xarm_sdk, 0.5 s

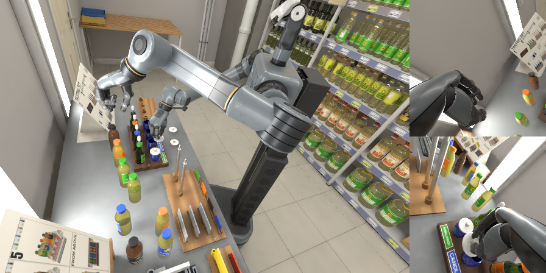R 508 113 134, 0 0 -100, 39 92 0, 5, tips 17 35 123, 25 59 125, 6 53 123, -13 42 57. L 558 378 454, 1 0 -100, -100 -9 -1, 18, tips 17 -30 123, 25 -64 125, 6 -64 124, -13 -40 66. Base. Camera 281 859 815, 0 -77 -64, -98 -14 17
right.set_servo_cartesian([508.1, 113.4, 134.5, -179.9, 0.3, 156.8])
right.set_gripper_position(41)
right.move_thumb(17.0, 34.8, 123.3)
right.move_index(24.5, 58.7, 124.7)
right.move_middle(5.6, 53.1, 123.4)
right.move_ring(-13.5, 42.1, 56.6)
left.set_servo_cartesian([558.5, 378.3, 453.8, -179.4, 0.2, -85.0])
left.set_gripper_position(157)
left.move_thumb(16.8, -29.7, 123.3)
left.move_index(25.1, -64.1, 124.6)
left.move_middle(5.6, -63.7, 124.3)
left.move_ring(-13.1, -40.1, 66.2)
base.move(0.0, 0.0, 0.0)

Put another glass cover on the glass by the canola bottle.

right.set_servo_cartesian([547.3, 106.5, 126.1, -180.1, 0.8, 154.3])
right.set_gripper_position(0)
right.move_thumb(18.0, 45.3, 120.3)
right.move_index(23.6, 51.7, 122.7)
right.move_middle(5.6, 51.0, 122.6)
right.move_ring(-13.5, 43.1, 56.5)
left.set_gripper_position(152)
left.move_thumb(16.8, -29.8, 123.3)
left.move_index(24.6, -63.5, 124.5)
left.move_middle(5.6, -63.6, 124.3)
left.move_ring(-13.3, -39.9, 66.0)
